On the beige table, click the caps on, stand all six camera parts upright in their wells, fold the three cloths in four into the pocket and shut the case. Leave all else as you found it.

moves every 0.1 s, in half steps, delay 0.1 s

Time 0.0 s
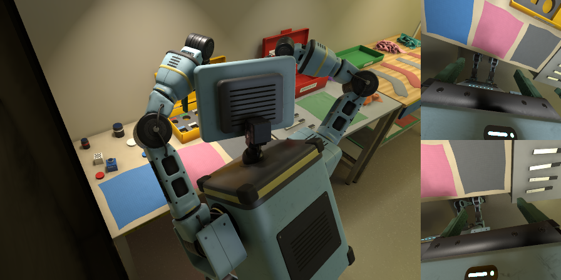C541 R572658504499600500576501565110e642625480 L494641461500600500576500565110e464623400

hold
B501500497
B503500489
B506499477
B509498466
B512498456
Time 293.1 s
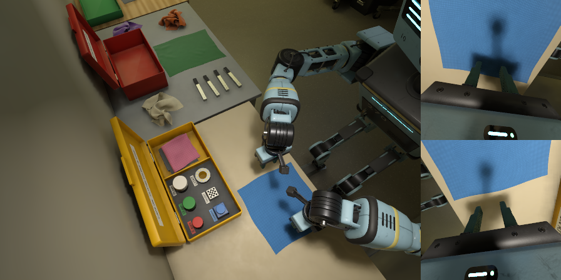C560 R547700332500600500410500456039e565649408 L568703283500600500589500545040e643655263

R500530471500498500500 L509506481
R499522477 L507504483
R500516485 L505502490
R499510490 L505500494
L501500498
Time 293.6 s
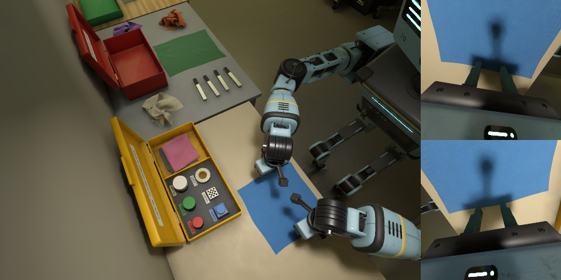C560 R547706326500600500411501455039e567653401 L570704279500600500589500545040e645655261

hold
R500500500
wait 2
R500502500 L502504499
R500506500 L502506499
R500510500e500498500 L501512498500498500500
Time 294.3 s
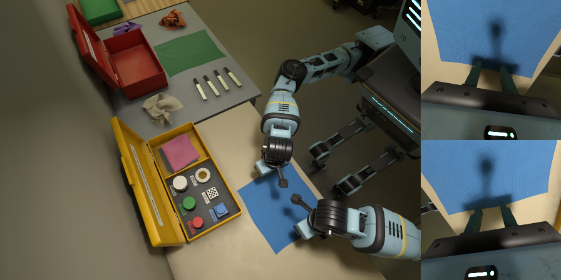C560 R547706326500600500411500455039e567653401 L571705279500600500589500545040e645656261

R502514499 L501516498
R501516498 L503520497
R501520498500498500500 L503520497
R500518500 L501520498
R500516500 L501518498
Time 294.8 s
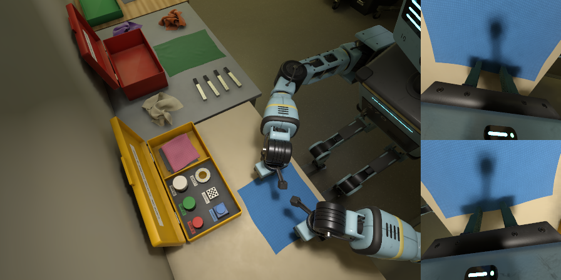C560 R548711326500600500411500454039e567655401 L571709278500600500589500546040e646658260

R500512500 L502514499
R500508500 L502508499
R500508500 L499504498
hold
hold
R500508500499500498495 L500504500500500500495
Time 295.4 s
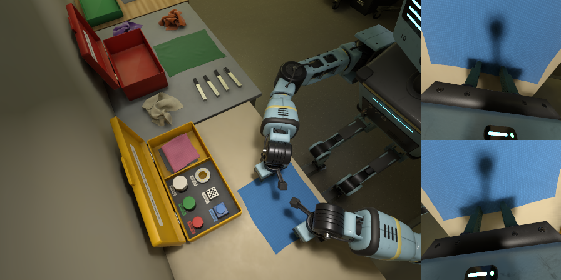C560 R548712326499600500411500454039e567655401 L571711278500600500589500546040e647659259

hold
hold
hold
R500508500501500498496 L498504499500500500496
hold
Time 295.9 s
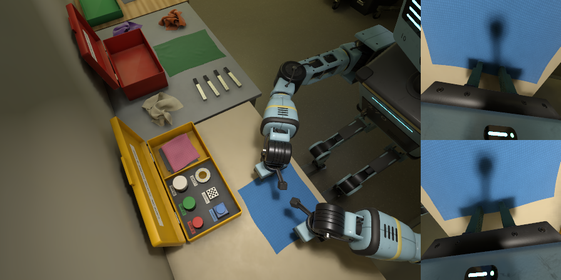C560 R547712326499600499411499454031e567655401 L571711278500600500589500546031e647659259

hold
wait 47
R500508500502500499495 L499504498500500500495
hold
hold
R500508500499500498500
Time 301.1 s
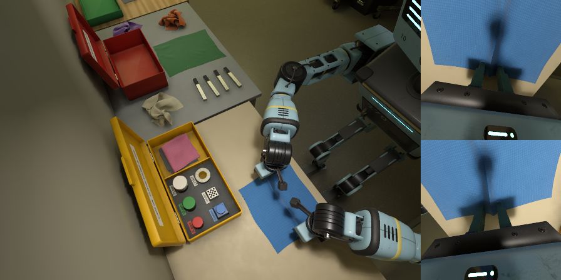C560 R547712326499600500411499454026e567655401 L571711278500600500589500546026e647659259

R500508500499500498496 L498504501499500498496
hold
L498504499500500500500
L499504498
hold
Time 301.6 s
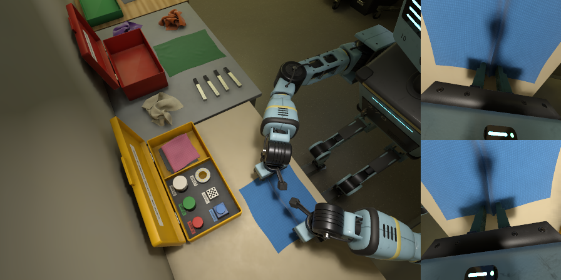C560 R547712326499600500411499454022e567655401 L571711278500600500589500546022e646659260

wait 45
R500508500501500498495 L500504500500500500495
hold
L499504498
hold
hold
R502508499500500500496 L498504499500500500496
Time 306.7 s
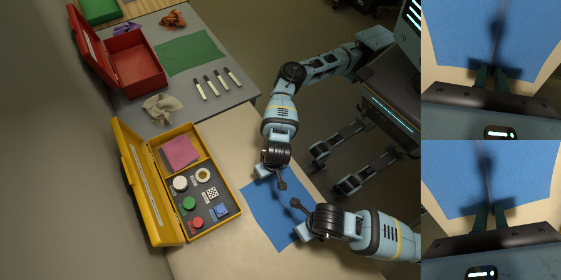C560 R547712326500600500411500454017e567655401 L571711278500600500589500546017e646659259

hold
R500508500
R500508500501500498500
hold
hold
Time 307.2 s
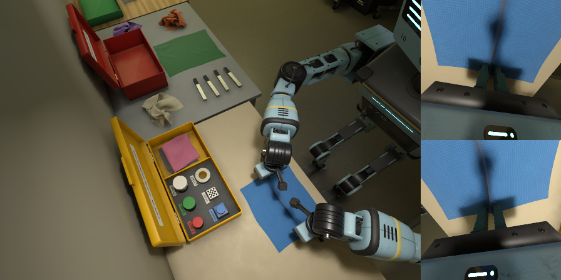C560 R547712325499600500411499454013e567655401 L571711278500600500589500546013e646659259

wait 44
R500508500499500498496 L500504500500500500496
hold
hold
L498504499
Le498494501
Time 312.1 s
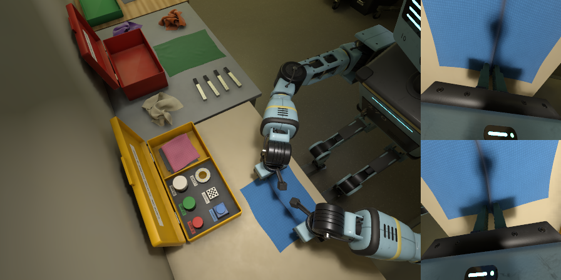C560 R547712325500600500411500454012e567655401 L571711278500600500589500546009e646659259

hold
hold
hold
hold
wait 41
R500508500502500499497 L500504500500500500497
